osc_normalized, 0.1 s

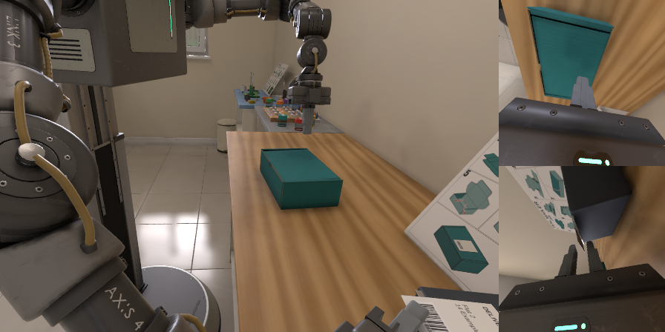R 644 -382 76, 63 78 -3, -4 -1 -100, 20. L 507 146 161, 7 -20 -98, 94 33 0, 0. Base. Camera 486 -650 366, -16 91 -39, 98 20 5

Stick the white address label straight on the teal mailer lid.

[0.000, 0.000, 0.000, 0.000, 0.000, 0.000, 0.64, 0.000, 0.000, 0.000, 0.000, 0.000, 0.000, 1.00, 0.000, 0.000, 0.000]
